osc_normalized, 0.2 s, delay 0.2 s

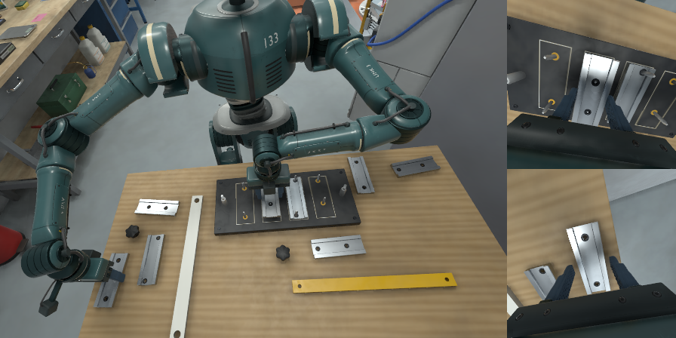R 487 -479 928, 0 0 -100, -17 -98 0, 64. L 339 3 963, 0 0 -100, 11 99 0, 51. Base. Camera 679 -38 1601, -57 1 -82, 15 98 -9

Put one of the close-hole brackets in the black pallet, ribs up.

[0.000, 0.001, -0.029, 0.000, 0.000, 0.000, -0.17, 0.000, -0.001, -0.059, 0.000, 0.000, 0.000, 0.27, 0.000, 0.000, 0.000]
